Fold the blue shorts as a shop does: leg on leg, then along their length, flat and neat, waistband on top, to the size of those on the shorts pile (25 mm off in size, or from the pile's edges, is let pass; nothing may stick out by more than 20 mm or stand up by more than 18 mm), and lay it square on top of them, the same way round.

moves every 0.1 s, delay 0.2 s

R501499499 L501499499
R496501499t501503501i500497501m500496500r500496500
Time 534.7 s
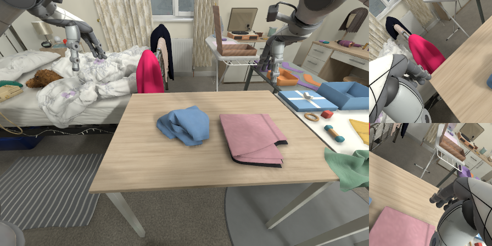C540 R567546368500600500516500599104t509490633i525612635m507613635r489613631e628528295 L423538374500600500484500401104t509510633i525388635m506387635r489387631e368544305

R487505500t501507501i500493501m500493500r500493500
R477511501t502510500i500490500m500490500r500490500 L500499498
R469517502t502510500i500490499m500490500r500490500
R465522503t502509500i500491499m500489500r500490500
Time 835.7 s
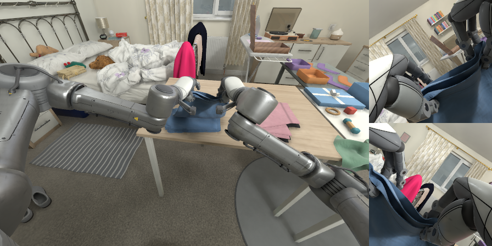C540 R538575383494580559492441580001t516537636i526552635m508556636r489552632e608600297 L509577387524580554467560427015t518453632i524402638m506442638r489424632e400542333

R505483525492500500500t503527490 L504484524492500504500t501487494
R504485526492500500500t503527490 L504485525492500504500t501487494
R505486527492500499500t503527490 L505486526493499503500t501487494e517479503
R505489528492500499500t503527490 L505488526493499503500t501487494
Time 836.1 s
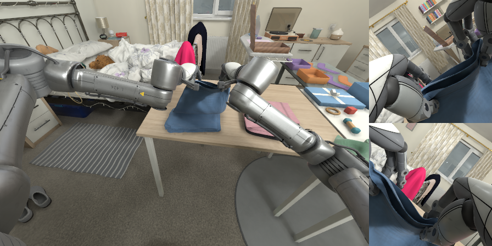C540 R540568394495588548491452587001t516537636i526552635m508556636r489552632e606588306 L511570397520588544464548420014t518452632i524402638m506442638r489424632e404532333

R505492529492500499500t503527490 L505490527493500504500t501487494
R505495529493500499500t503527490 L505493527493500504500t501487494
R505497529494500499500t503527490 L505495528494500503500t501487494
R505498528494501500500t503527490 L505496527495500503500t501488495
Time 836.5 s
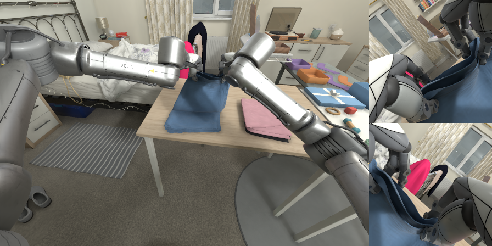C540 R541565406496593536490464593001t516537636i526552635m508556636r489552632e601577312 L513567408515593533462537415014t518452632i524402638m506442638r489424632e411524334

R505498524495501500500t503527490 L503496522496499502500t500488495
R504498517497500499500t503527490 L502497515497499502500t500488495e519496504
R502499508t503527490 L502498507t500488495e512497502
Rt503527490 Lt500488495
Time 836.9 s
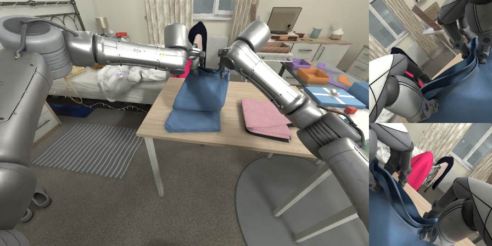C540 R543564416497596527490472596001t516537636i526552635m508556636r489552632e595568317 L514566418512596526461528412013t518451632i524402638m506442638r489424632e420520336

Rt503527490 Lt500488495
Rt503527490 Lt500488495
Rt503527490 Lt500488495
Rt503527490 Lt500488495
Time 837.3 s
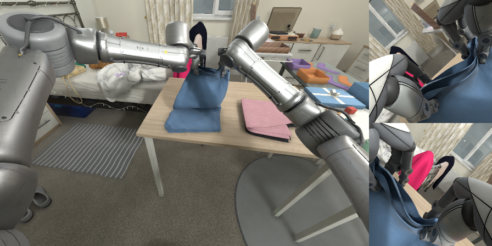C540 R543564418497596527490472596001t516537636i526552635m508556636r489552632e593567318 L515565420511596525461528412013t518451632i524402638m506442638r489424632e423519336

Rt503527490 Lt500488495
Rt503527490 Lt500488495
Rt503527490 Lt500488495
Rt503527490 Lt500488494
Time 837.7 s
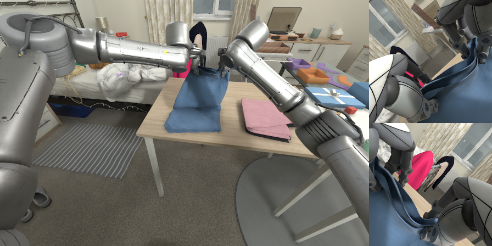C540 R543565418497596528490472596001t516537636i526552635m508556636r489552632e594567318 L515566420511596525461528412013t518451632i524402638m506442638r489424632e423519336

Rt503527490 Lt500488494
Rt503527490 Lt500488495
Rt503527490 Lt500488495
Rt503527490 Lt500488495
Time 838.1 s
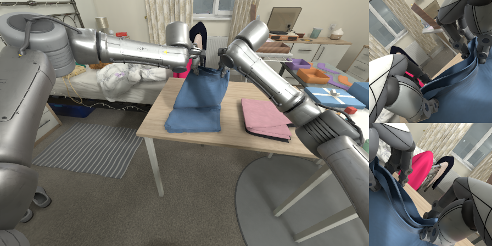C540 R543565418497596528490472596001t516537636i526552635m508556636r489552632e594567318 L515566420511596525461528412013t519451631i524402638m506442638r489424632e423519336

Rt503527490 Lt500488495
Rt503527490 Lt500488495
Rt503527490 Lt500488495
R500498497t503527490 L500498497t500488495
R501497494502497500500t503527490 L500496493501497499500t500488495
R502495489503494501500t503527490 L501493488503494499500t500488495
R502494483505491501500t503527490 L502493481505491498500t500488495
R502496478507491501500t503527490 L502494476507491498500t500488495
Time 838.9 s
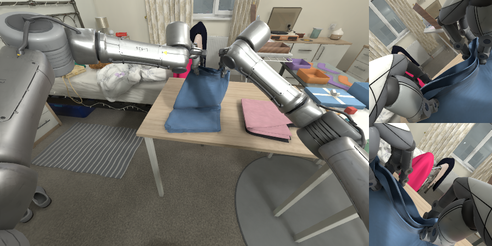C540 R544564417496596529487471595001t516537636i526552635m508556636r489552632e595568317 L515565418511596527464529411013t519451632i524402638m506442638r489424632e422519336

R502502474508493502500t503527490e523521484 L500500472508493498500t500488494
R501507472509496502500t503527490e522524482 L500506471509497497500t500488494
R500512472508499502500t503527490e517529481 L499512471508499497500t500488494
R499515472508500502500t503527490 L498515473508500498500t500488495
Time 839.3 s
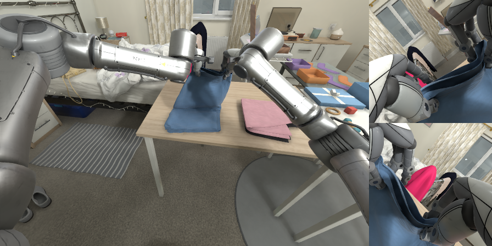C540 R544563408491592538478461589001t516537636i526552635m508556636r489552632e603574312 L515563409511592538475539412013t519451631i524402638m506441638r489424632e419519336

R499517473507500502500t503527490 L498517474507500498500t500488495e493516502
R499519474507500502500t503527490 L499518474507500498500t500488495e495518503
R500519474508500502500t503527490 L499519474508500498500t500488495e497521504
R500520475509499502500t503527490 L499520475508500498500t500488495e498522504
